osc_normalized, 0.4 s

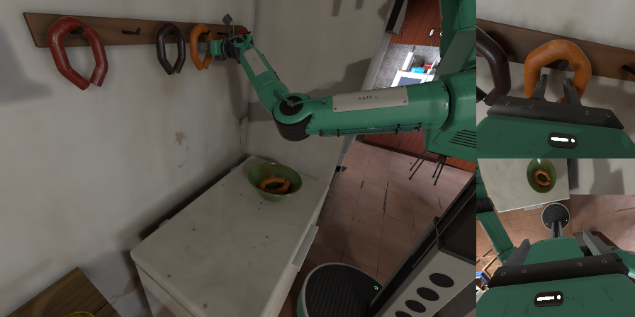R 343 -60 881, 0 0 -100, 0 -100 0, 110. L 943 146 655, 100 -1 -5, -1 -100 0, 34. Camera 281 870 734, 45 -72 -53, -83 -56 5

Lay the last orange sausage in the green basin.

[0.000, 0.000, 0.000, 0.000, 0.000, 0.000, -1.00, -0.001, -0.005, 0.056, 0.000, 0.000, 0.000, 0.18]
